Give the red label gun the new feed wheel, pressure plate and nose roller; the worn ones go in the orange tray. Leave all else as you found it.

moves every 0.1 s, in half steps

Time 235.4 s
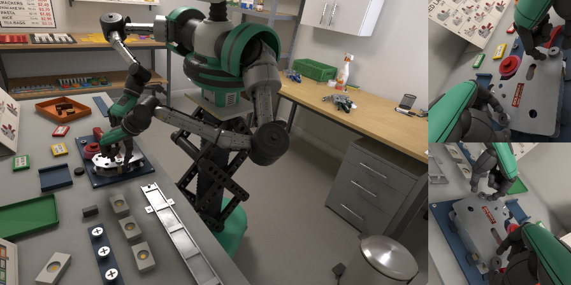C531 R436619457500600501453501412016t515526624i515569625m506544574r490540566l479539560e401547548 L440621419500600500598500478016t512475624i515432626m507456574r490460566l479461560e545585400

Lt501500500
Lt504499500
hold
R500498498t500499500i500501500 L500498500t501504500i500495500
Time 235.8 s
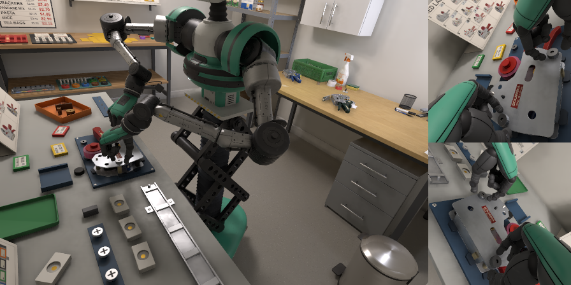C531 R436619457500600501453501412016t515526624i515569625m506544574r490540566l479539560e401547549 L440620419500600499598500478016t515475625i515432626m507456574r490460566l479461560e545585400

R500492500 L500492500t500506500i500494500
R500484500e497486504 L500484500t500505500
R500478502e500482500 L500478500
R490474498500496500500 L496470501500504500500
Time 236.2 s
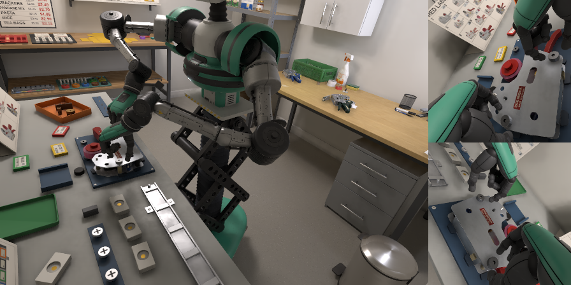C531 R436616457500600501454501411017t515525624i515569625m506544574r490540566l479539560e401544549 L440617419500600499597500478024t515480625i515426626m507456574r490460566l479461560e544585400

R470470495500492500500 L486462500500510500500
R442476495500488498500 L460466498500520500500
R416488495498484498500 L426482496500530500500
R398498492498482500500 L399494496500536500500
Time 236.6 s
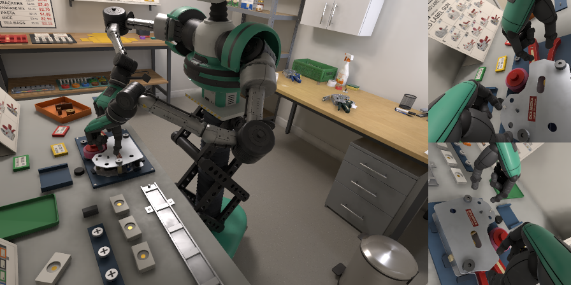C531 R423612456500600501462501407017t515525624i515570625m506544574r490540566l479539560e401541556 L430612419500600499593500462024t515480625i515426626m507456574r490460566l479461560e534584399

R392500491498482500500e504486529 L391500497500538500500
R396504492500482500500e502486514 L399512496500540500500
R402512493500480502500e501492508 L414532495500542500500
R424528496500482502500 L438550496500540500500
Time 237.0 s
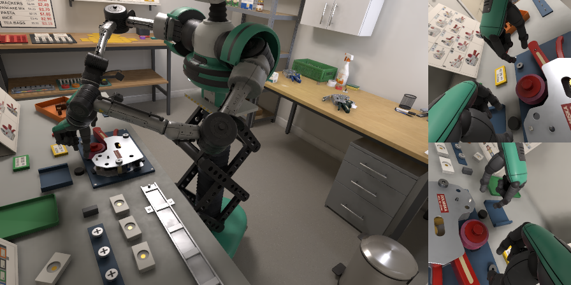C531 R402614455500600501475501403017t515525624i515570625m506544574r490540566l479539560e401539559 L410616418501600500578499438024t515480625i515426626m507456574r490460566l479461560e510583404

R454538497498484502500 L464554496500532502500
R482542501500490500500 L490550500500522502500
R496524501 L500526500
hold
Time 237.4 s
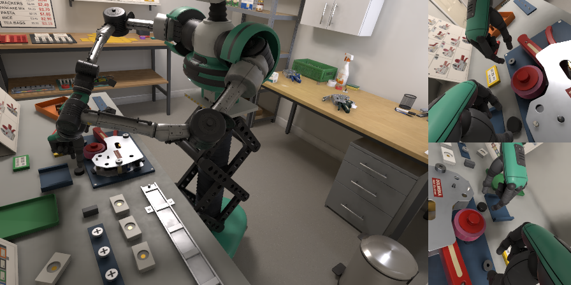C531 R398621454501600501481501402017t515525624i515570625m506544574r490540566l479539560e401542558 L407624418500600500569500428024t515480625i515426626m507456574r490460566l479461560e503582408

hold
hold
R500518502 L502520498
R498538502 L505540497
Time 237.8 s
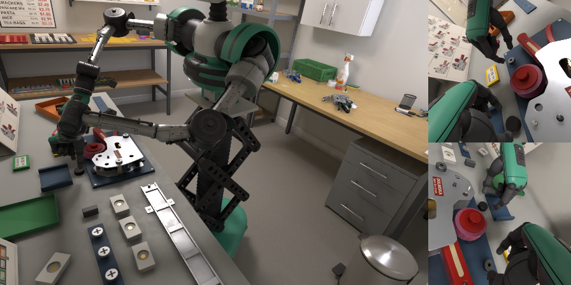C531 R398623455500600501481501402017t515525624i515570625m506544574r490540566l479539560e401542558 L408627418500600500570500428024t515480625i515426626m507456574r490460566l479461560e504583408

R500544502500498500500 L505544497
R500532500 L503532496
R500518502 L502518498
hold
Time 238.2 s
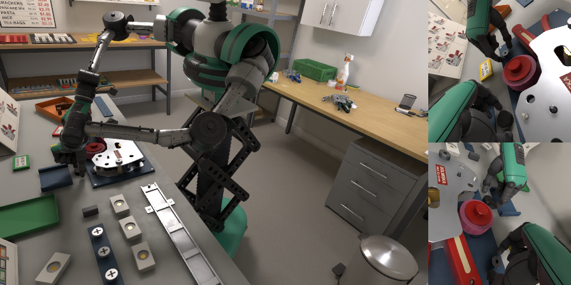C531 R398629454500600501482501402017t515525624i515570625m506544574r490540566l479539560e401546557 L408632418500600500570500428024t515480625i515426626m507456574r490460566l479461560e504585409

hold
hold
Rt500502500i500497500 L500498502t500495500i500504500
Rt500504500i500495500 Lt500493500i500506500
Ri500495500 Li500507500
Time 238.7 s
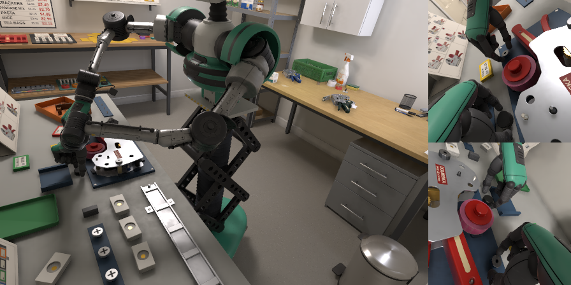C531 R398629455500600501482501402014t515527624i515567625m506544574r490540566l479539560e401546557 L408632418500600500570500428018t515476625i515429626m507456574r490460566l479461560e504585410

Rt500504500i500495500 Lt500495500i500506500
Rt499503500i500495500 Lt500497499i500505499
Rt499503500 Lt501492498i501509497m500500498r500500498l500500498
Rt500501500i500497499 L502498500t501487496i502514496m500500497r500500497l501500497
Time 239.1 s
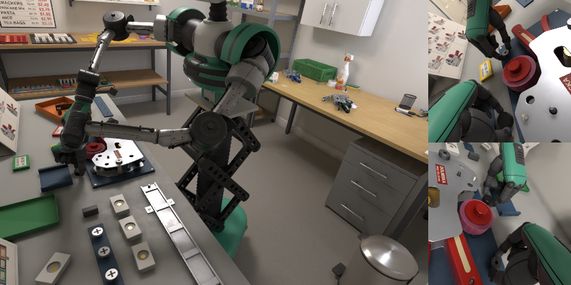C531 R398629455500600501482501402009t515529624i515563626m506544574r490540566l479539560e401546557 L408632418500600500570500428014t515474624i515434625m507456574r490460566l479461559e504585410

Rt501507498i501492497m500500498r500501498l500500498 L502494500t501485496m500500497r500500497
R500496498500502500500t502512496i502488496m500500497r500500497 L500488500i502513496m500500497r500500497l501499497
R500492498t502514496i502487496m500500497r500500497l501500497 L500480500i502514496m500500497r500500497
R500488498t502514496m500500497r500500497 L500468500m500500497r500500497l500500498
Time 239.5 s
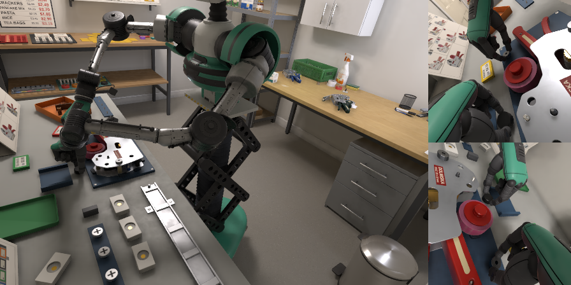C531 R398628454501600501481501402007t515531624i516561625m506544572r490540564l479539558e401546557 L408630418500600500570500428013t515473624i516434625m507456570r490460562l479460555e505584409

R500480500m500500497r500500497l501501497e500484500 L500456500500502500500m500500497r500500497l500500498
R500460498m500500497r500500497 L500440500500506500500
R505440495500498500500m500500497r500500497l500500498 L507432497500510500500m500500497r500499497l500499498
R518428478500496500500m500500497r500500497l500500498 L529438480500516500500
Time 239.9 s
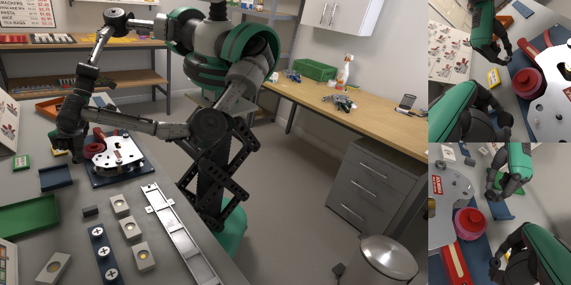C531 R398621454500600501481501402007t515531624i515561625m506544568r491540560l479540555e401542558 L408619418500600500567500426013t515473624i516434625m507456566r490459559l479460553e504581407

R533428457500494500500 L553452460500520498500m500500497l500499498
R551448433500494500500m500500497r499501498l500501498e499476441 L571470444500522498500r499499499e542484466
R561474419500494500500e502484421 L579486435500520500500e552488468
R568494414m500500497e506496410 L581498434500520500500m500499499r500499499l500499500e555492472
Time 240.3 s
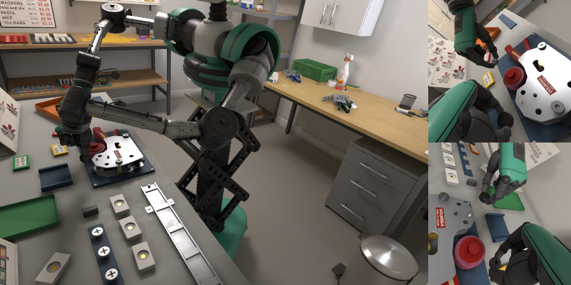C531 R407611442500600501485501401007t515531624i515561625m506544565r490541557l479541552e401537548 L421612408500600499556499417013t515473624i516434625m507456564r490458557l478459551e511578401

R566496413500496500500m500501498r500501499l500501499e513500407 L576498439502518498500
R566500415500496500500 L564498451502516498500
R563502421500494500500 L548498463500512498500
R548516439r500502499 L527498480
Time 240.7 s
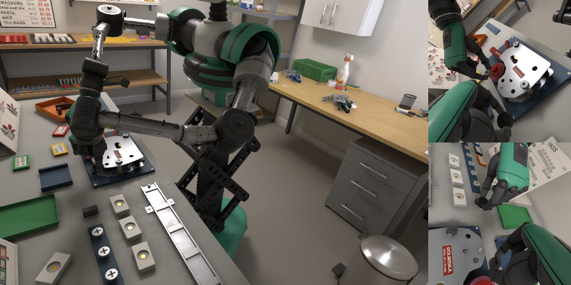C531 R421611425501600502488502401008t515531624i515561625m506545563r490541556l478542551e404538529 L434612397500600499546500411013t515473624i516434625m507455563r490458556l478458551e519576397

R531528460498496502500
R513524484
R503510496
hold
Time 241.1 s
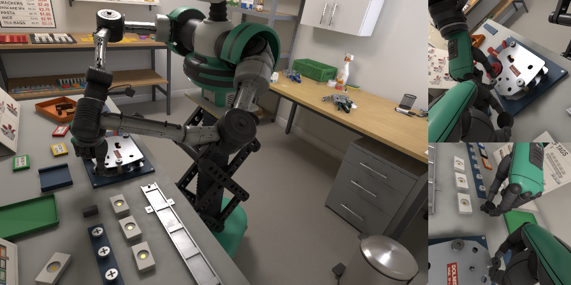C531 R424615420500600501490501400008t515531624i515561625m506545563r490543556l478542551e406541523 L435612396500600499546499411013t515473624i516434625m507455563r490458556l478458551e520576397

hold
R500506502496500501500
R500514502493498503500e497504506
R502516502496484501500e497504506 L500500500
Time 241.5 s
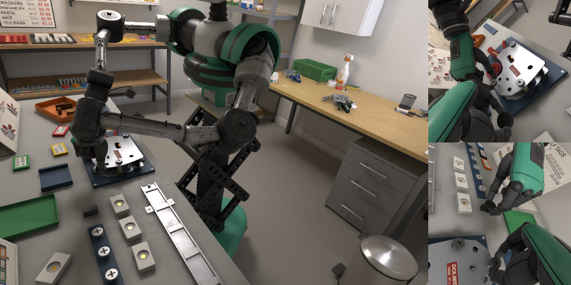C531 R424616420499600498490498400008t515531624i515561625m506545563r490543556l478542551e406542524 L435612396500600499546499411013t515473624i516434625m507455563r490458556l478458551e520576397

R500510500498470502500e500502500
R498506500498462500500
R500504498498464500500
R502506500500476500500
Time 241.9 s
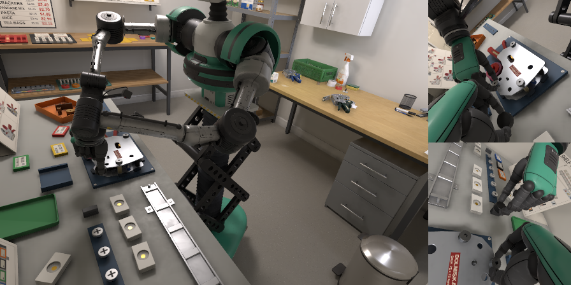C531 R425618420499600497511497401008t515531624i515561625m506545563r490543556l478542551e405543525 L435612396500600499546499411013t515473624i516434625m507455563r490458556l478458551e520576397

R500506500
R500504500
R500502500500502500500
R500502500500516500500
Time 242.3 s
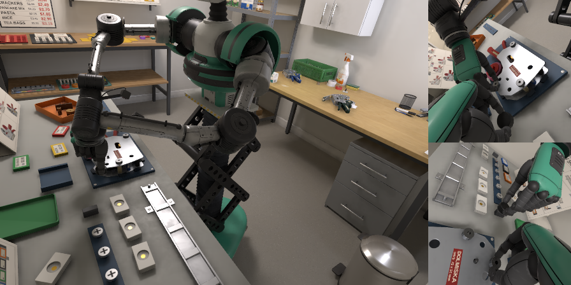C531 R425619420499600497518497402008t516531624i515561625m506545563r490543556l478542551e405545524 L435612396500600499546499411013t515473624i516434625m507455563r490458556l478458551e520576397

R500502500500530500500
R500502500500538500500
R500502500500540500500
R500502500500540500500
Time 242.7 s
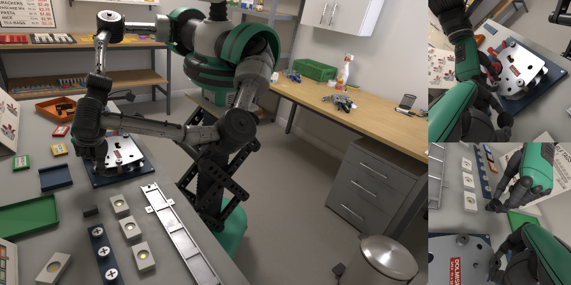C531 R425619420499600498494497400007t515531624i515561625m506545563r490543556l478542551e406542524 L435612396500600499546499411013t515473624i516434625m507455563r490458556l478458551e520576397

R500502500500540500500
R500502502500540500500e504502490
R500502502500538500500
R500502502500524500500
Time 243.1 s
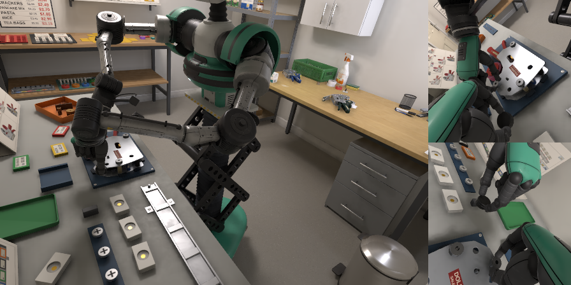C531 R424619420498600497467497406007t515531624i515561625m506545563r490543556l478542551e406543522 L435612396500600499546499411013t515473624i516434625m507455563r490458556l478458551e520577397

R500502500 Lt502486496i501513496r499499499
R500502500502502502500
hold
Rt504513496
